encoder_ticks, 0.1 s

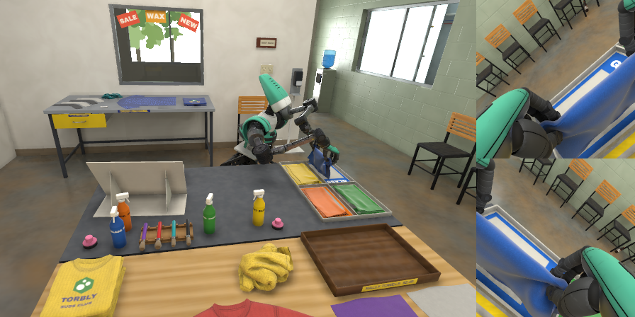R joints 85 61 -45 93 96 -80 -17, 586 -265 128, -1 7 -100, 69 72 4, 0, tips 19 47 121, 24 60 126, 4 59 125, -13 54 122, -27 55 109. L joints 133 -3 -95 92 82 -101 120, 475 -120 129, 6 -4 -100, -88 -48 -3, 0, tips 12 -44 122, 22 -59 126, 4 -59 127, -13 -51 122, -27 -52 109. Torso joints 133. Base. Camera 748 -1860 806, -39 82 -41, 90 44 4
3014,2738,1535,3103,3135,1139,1850,0,19,47,121,24,60,126,4,59,125,-13,54,122,-27,55,109,3560,2019,965,3096,2978,903,3419,0,12,-44,122,22,-59,126,4,-59,127,-13,-51,122,-27,-52,109,133,0,0,2048

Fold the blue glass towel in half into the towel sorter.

3008,2736,1531,3103,3129,1140,1851,0,21,78,101,19,35,114,5,47,119,-13,53,122,-27,55,109,3551,2025,959,3109,2970,911,3430,0,21,-79,101,19,-34,114,4,-44,119,-13,-51,122,-27,-53,109,133,0,0,2048
